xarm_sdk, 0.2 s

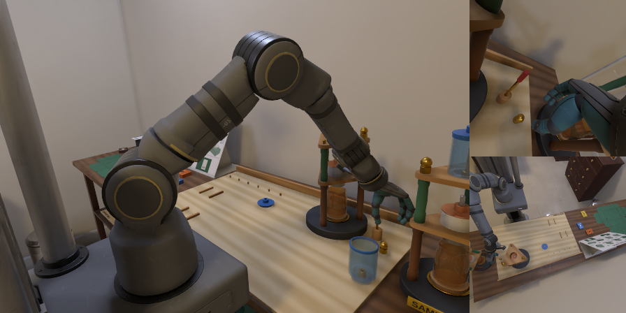R 577 -168 108, 0 -1 -100, 77 -64 1, 42, tips 13 12 104, 18 67 105, 4 67 105. Base. Camera -95 -416 492, 60 74 -30, 76 -65 -8
arm.set_servo_cartesian([576.5, -167.8, 108.0, 179.5, 0.1, 50.1])
arm.set_gripper_position(445)
arm.move_thumb(13.2, 11.9, 104.0)
arm.move_index(17.6, 66.5, 105.1)
arm.move_middle(3.9, 66.7, 105.0)
base.move(0.0, 0.0, 0.0)

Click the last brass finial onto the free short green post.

arm.set_servo_cartesian([566.8, -168.9, 77.6, 179.5, 0.1, 46.6])
arm.set_gripper_position(449)
arm.move_thumb(13.3, 11.0, 103.9)
arm.move_index(17.6, 66.7, 105.1)
arm.move_middle(3.9, 66.8, 105.0)
base.move(0.0, 0.1, 0.0)
